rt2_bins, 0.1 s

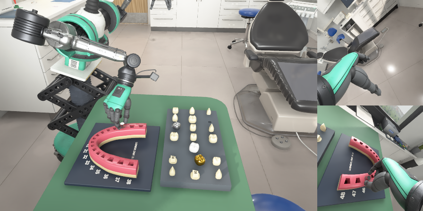R 377 -541 72, -1 -1 -100, -37 -93 1, 11, tips 15 28 125, 15 65 126, 7 42 72, -10 41 65, -21 39 59. L 409 435 278, 0 0 -100, -100 0 0, 96, tips 15 12 123, 21 -106 124, 4 -106 125, -13 -107 122, -28 -104 102. Base. Camera 584 -1186 584, -10 83 -55, 99 11 -1

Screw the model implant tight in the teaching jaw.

0 129 128 128 130 128 166 227 128 128 128 128 128 128 128 128 128 128 128 128 128 128 128 128 128 128 128 128 128 0 128 128 128 128 128 128 128 128 128 128 128 128 128 128 128 128 128 128
